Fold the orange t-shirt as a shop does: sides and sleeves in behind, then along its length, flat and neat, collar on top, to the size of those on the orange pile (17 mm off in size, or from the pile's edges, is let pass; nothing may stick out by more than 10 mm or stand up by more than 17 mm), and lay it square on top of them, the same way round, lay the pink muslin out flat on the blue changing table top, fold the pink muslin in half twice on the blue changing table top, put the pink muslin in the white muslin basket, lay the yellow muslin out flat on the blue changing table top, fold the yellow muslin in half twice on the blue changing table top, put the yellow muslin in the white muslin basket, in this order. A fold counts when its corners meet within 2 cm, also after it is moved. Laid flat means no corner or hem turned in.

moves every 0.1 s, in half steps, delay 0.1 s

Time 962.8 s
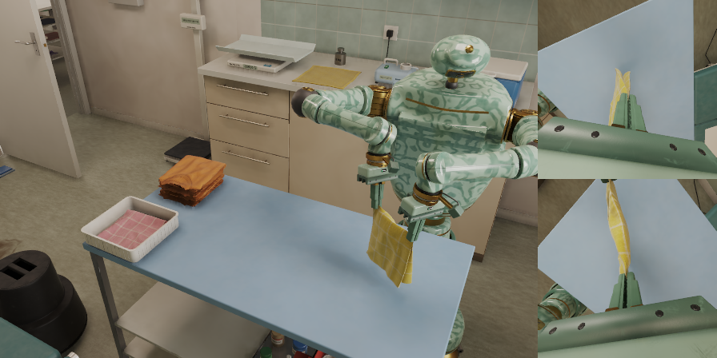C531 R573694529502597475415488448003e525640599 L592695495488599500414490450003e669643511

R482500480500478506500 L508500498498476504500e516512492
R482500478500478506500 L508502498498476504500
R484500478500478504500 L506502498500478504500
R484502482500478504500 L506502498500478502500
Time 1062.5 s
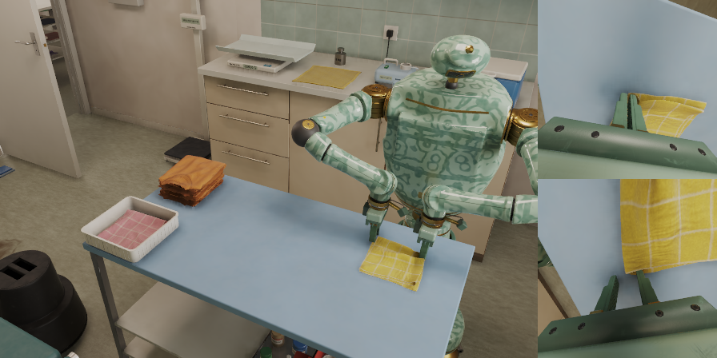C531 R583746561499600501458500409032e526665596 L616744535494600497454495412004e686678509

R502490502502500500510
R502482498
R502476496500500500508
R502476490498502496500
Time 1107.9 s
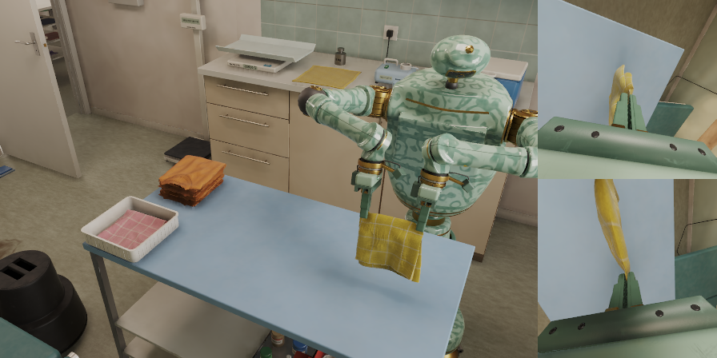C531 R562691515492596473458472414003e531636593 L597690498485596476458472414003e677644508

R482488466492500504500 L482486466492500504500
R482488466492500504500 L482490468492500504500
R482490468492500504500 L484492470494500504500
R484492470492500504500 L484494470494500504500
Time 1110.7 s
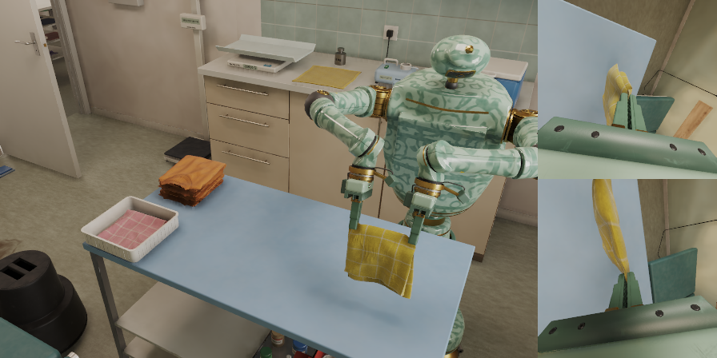C531 R553687498486591462460460418003e535637587 L587686480479591465460459418003e670644510

hold
hold
hold
hold
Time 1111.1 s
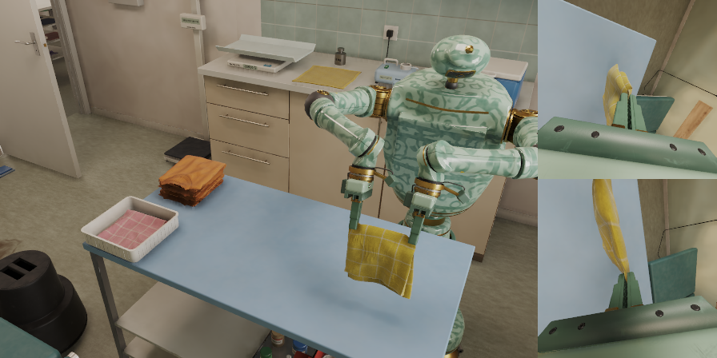C531 R553687498486591462460460418003e535637587 L587686480479591465460459418003e670644510

hold
B500498500
B500494500
B500489500
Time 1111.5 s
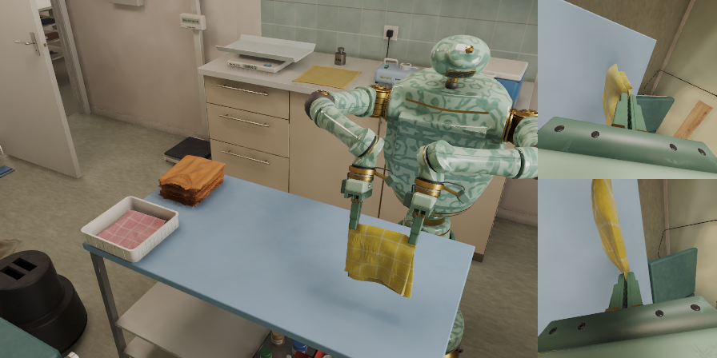C531 R553687498486591462460460418003e535637587 L587686481479591465460459418003e670644511

B500484500
B500480500
B500476500
B501471500
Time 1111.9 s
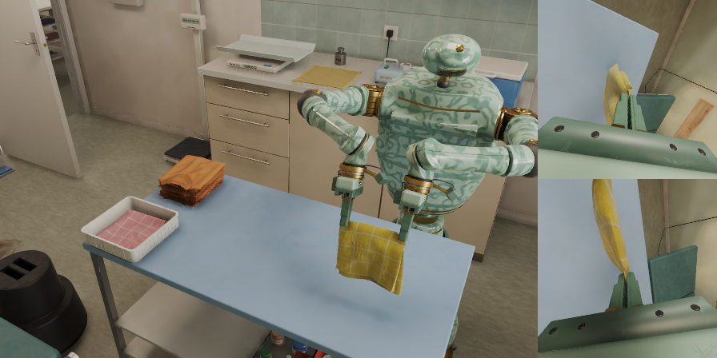C531 R546687501486591462460460418003e530637590 L580686484479591465460459418003e664644514

B501466500
R498500502 B500462500
B500458500
B501455500
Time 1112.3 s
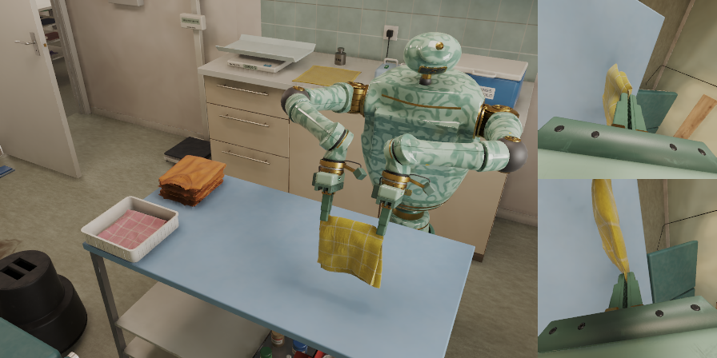C531 R533687508486591462460460418003e517637597 L567686491479591465460459418003e652644520

B501451500
B501448500
B500445500
B500442500
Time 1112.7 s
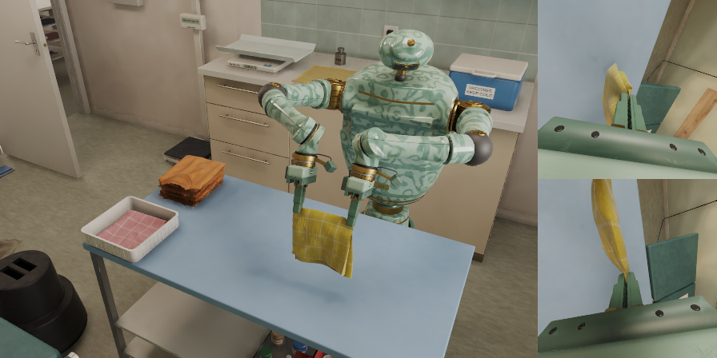C531 R511687519486591462460460418003e494637609 L546686502479591465460459418003e628644532

B501440500
B501437500
L498500500 B501436500
B501434500
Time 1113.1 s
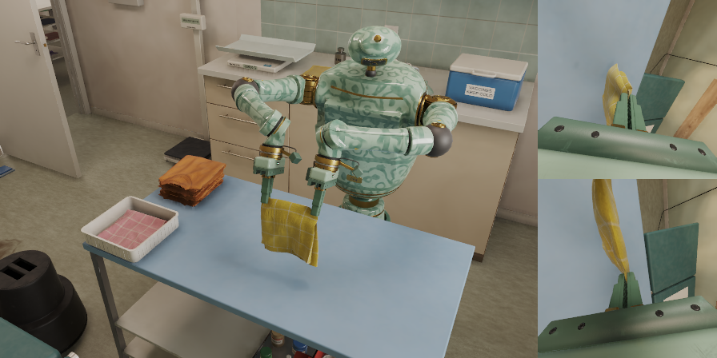C531 R491687530486591462460460418003e477637618 L525686513479591465460459418003e611644541

B501433500
B500433500
B501430500
B501430500
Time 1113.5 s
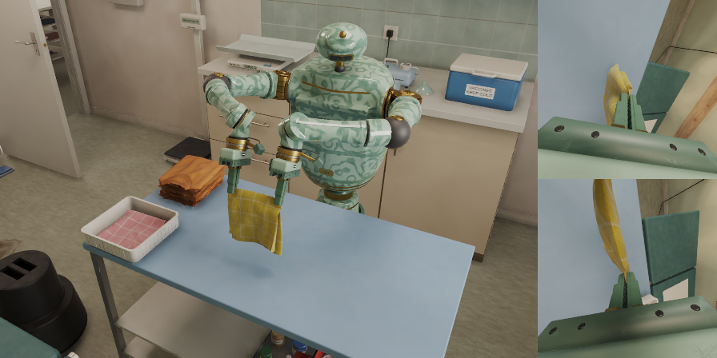C531 R466687543486591462460460418003e452637631 L500686526479591465460459418003e586644554

B501431500
B500433500
B501433500
B501434500
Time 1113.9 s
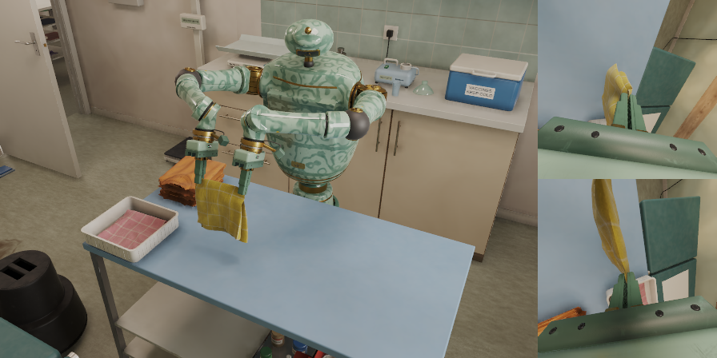C531 R440687557486591462460460418003e425637645 L474686540479591465460459418003e560644568

B501434500
B500436500
B501438500
B501442500
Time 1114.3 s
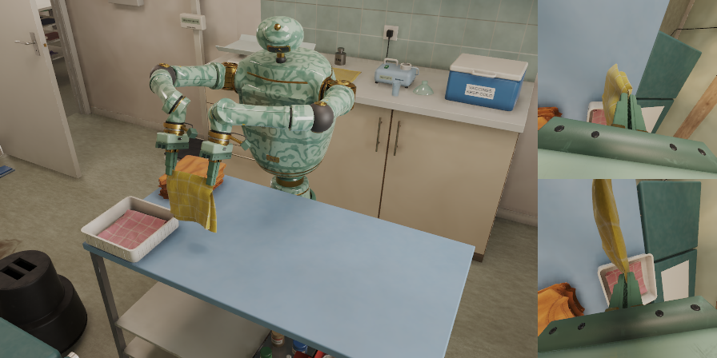C531 R415687570486591462460460418003e401637658 L449686553479591465460459418003e535644581

B501443500
B500447500
B500450500
B500453500
